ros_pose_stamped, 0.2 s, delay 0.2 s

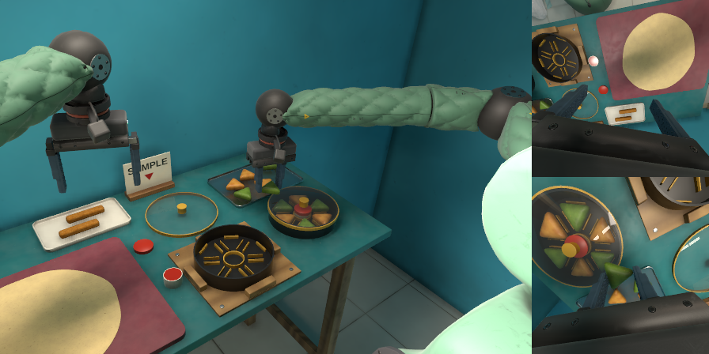R 773 77 80, 1 0 -100, -12 99 0, 44. L 580 448 259, 0 0 -100, 0 100 0, 110. Camera -100 371 682, 81 -26 -53, -27 -96 6
right_pose: {position: {x: 0.7734, y: 0.0770, z: 0.0796}, orientation: {x: -0.062, y: 0.998, z: 0.001, w: 0.005}}
right_gripper: {position: 0.0439}
left_pose: {position: {x: 0.5802, y: 0.4478, z: 0.2594}, orientation: {x: 0.000, y: -1.000, z: 0.001, w: 0.001}}
left_gripper: {position: 0.1100}

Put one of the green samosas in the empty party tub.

right_pose: {position: {x: 0.6781, y: 0.1256, z: 0.0768}, orientation: {x: -0.139, y: 0.990, z: -0.001, w: 0.002}}
right_gripper: {position: 0.0422}
left_pose: {position: {x: 0.5802, y: 0.4479, z: 0.2593}, orientation: {x: 0.000, y: -1.000, z: 0.000, w: 0.000}}
